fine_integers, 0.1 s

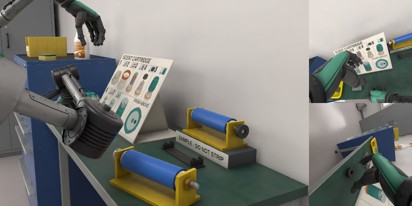R 527 174 55, 50 -1 -87, 1 100 0, 85, tips 15 -5 124, 24 94 126, 6 97 125, -9 40 66, -21 39 60. L 586 154 324, 0 -18 -98, -100 -1 0, 45, tips 15 -17 124, 21 -77 126, 4 -77 125, -12 -77 122, -27 -79 109. Base. Camera 5 -769 342, 67 72 -20, 73 -68 0
52659,17387,5466,68,26228,-63,8522,1522,-465,12398,2374,9379,12616,613,9735,12497,-947,4050,6573,-2123,3919,5967,58554,15405,32372,21393,-21191,1891,4541,1501,-1651,12428,2130,-7706,12576,434,-7679,12514,-1236,-7724,12176,-2720,-7881,10924,0,0,0

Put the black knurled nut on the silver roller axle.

52545,17388,4622,69,26223,-65,6976,1530,321,12481,2374,8679,12516,614,8435,12497,-950,4062,6575,-2092,3927,5942,58559,15402,32372,21394,-21192,1894,4584,1543,-1691,12428,2127,-7742,12572,437,-7670,12514,-1234,-7714,12176,-2722,-7896,10922,-12,-19,-1
